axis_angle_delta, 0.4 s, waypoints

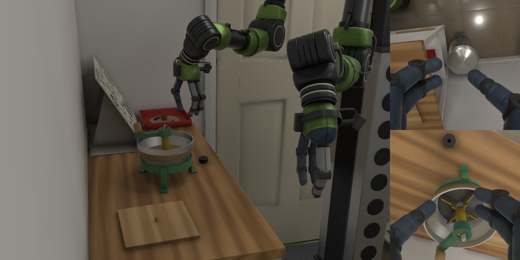R 512 56 196, 3 3 -100, -48 88 1, 44, tips 0 -31 145, 12 30 146, -12 30 147. L 382 611 209, 0 0 -100, 17 99 0, 30, tips 0 24 146, 12 -23 147, -12 -23 147. Base. Camera 737 1267 569, -19 -92 -34, -98 20 -1

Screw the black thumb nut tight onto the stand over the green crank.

right position: -5.8 -3.8 -13.3; rotation: -0.18 0.15 0.97 8.4; gripper: 4.4; thumb: 0.0 0.0 0.0; index: 0.0 0.0 0.0; middle: 0.0 0.1 0.0
left position: 0.1 0.0 0.0; gripper: 3.0; index: 0.0 0.0 0.0; middle: 0.0 0.0 0.0
base: 0.0 0.0 0.0
